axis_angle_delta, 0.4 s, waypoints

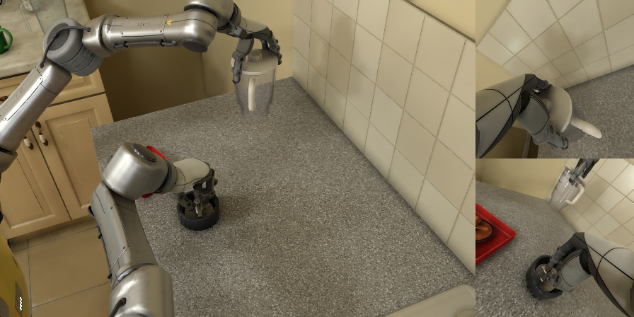R 541 -63 47, 10 4 -99, 93 35 11, 10, tips 16 35 134, 26 61 136, 6 63 136, -11 47 60. L 770 118 205, 0 4 -100, -95 -31 -2, 99, tips 10 2 134, 27 -116 133, 8 -111 137, -10 -109 132. Base. Camera 380 -735 768, 27 70 -67, 91 -40 -5

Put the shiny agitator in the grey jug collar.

right position: 0.2 -0.6 2.7; rotation: 0.89 0.44 0.08 3.2; gripper: 3.3; thumb: -0.1 -1.0 0.0; index: -0.1 1.3 -0.1; middle: 0.1 1.1 -0.1; ring: 0.0 -0.2 0.7
left position: 0.0 0.0 0.1; gripper: 8.4; thumb: -1.3 -5.0 -0.4; index: -0.3 2.3 0.5; middle: 0.1 2.3 0.0; ring: 0.2 1.0 0.2
base: 0.0 0.0 0.0
